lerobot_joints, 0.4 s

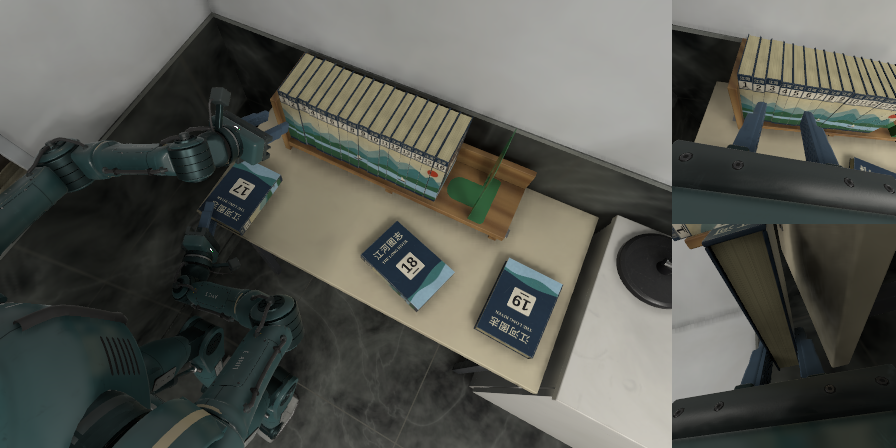R joints 48 -6 -119 74 -42 -76 30, 432 159 812, 91 41 -7, -7 -1 -100, 26. L joints 65 18 -67 101 15 -82 -116, 600 21 1051, 85 -8 -52, -9 -100 0, 41. Torso joints 418. Base. Camera 260 -364 1695, 30 24 -92, 49 -87 -7
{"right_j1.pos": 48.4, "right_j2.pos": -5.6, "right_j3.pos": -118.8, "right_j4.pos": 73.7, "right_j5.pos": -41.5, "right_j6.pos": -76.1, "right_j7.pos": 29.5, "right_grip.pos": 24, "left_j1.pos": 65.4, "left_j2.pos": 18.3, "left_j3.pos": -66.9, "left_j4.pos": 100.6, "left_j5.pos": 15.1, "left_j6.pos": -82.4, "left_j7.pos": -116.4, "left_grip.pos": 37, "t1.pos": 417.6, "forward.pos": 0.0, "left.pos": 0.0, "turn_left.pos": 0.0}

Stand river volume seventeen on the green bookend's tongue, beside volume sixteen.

{"right_j1.pos": 53.7, "right_j2.pos": 7.2, "right_j3.pos": -115.8, "right_j4.pos": 89.4, "right_j5.pos": -44.1, "right_j6.pos": -80.4, "right_j7.pos": 39.2, "right_grip.pos": 0, "left_j1.pos": 64.9, "left_j2.pos": 18.6, "left_j3.pos": -67.1, "left_j4.pos": 100.6, "left_j5.pos": 14.7, "left_j6.pos": -81.9, "left_j7.pos": -116.2, "left_grip.pos": 56, "t1.pos": 418.2, "forward.pos": 0.0, "left.pos": 0.0, "turn_left.pos": 0.0}
